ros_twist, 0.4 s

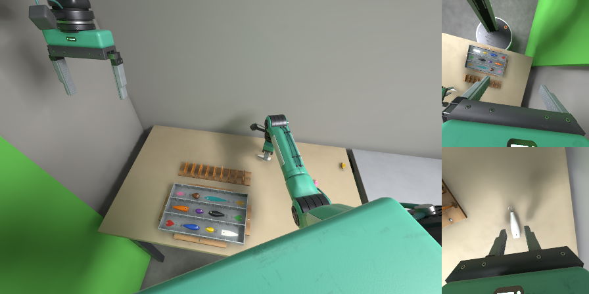R 612 -429 873, 0 0 -100, 77 -64 0, 39. L 583 115 1380, -24 14 -96, 41 91 3, 110. Base. Head -19 50. Camera 129 -26 1648, 60 -21 -77, -32 -95 0

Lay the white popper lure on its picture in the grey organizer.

right_twist: {linear: {x: 0.001, y: 0.001, z: -0.031}, angular: {x: 0.00, y: 0.00, z: 0.00}}
right_gripper: {position: 0.039}
left_twist: {linear: {x: 0.000, y: 0.000, z: 0.000}, angular: {x: 0.00, y: 0.00, z: 0.00}}
left_gripper: {position: 0.110}
cmd_vel: {linear: {x: 0.000, y: 0.000}, angular: {z: 0.000}}
head: {pan: 0.00, tilt: 0.00}
